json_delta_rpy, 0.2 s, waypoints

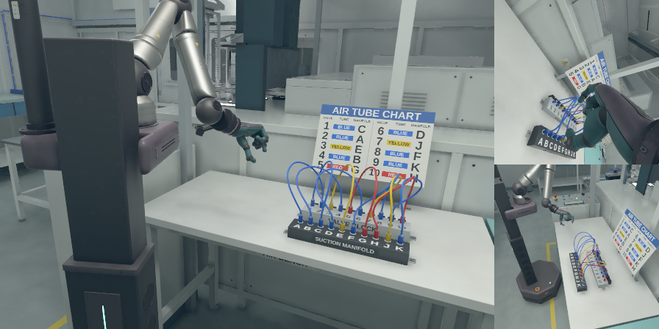R 304 -320 256, 0 -53 -85, 88 -40 25, 40, tips 15 9 115, 15 84 116, 7 44 74, -10 41 66, -22 39 59. Base. Camera -784 -372 554, 95 8 -29, 9 -100 2

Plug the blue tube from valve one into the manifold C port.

{"done": true}
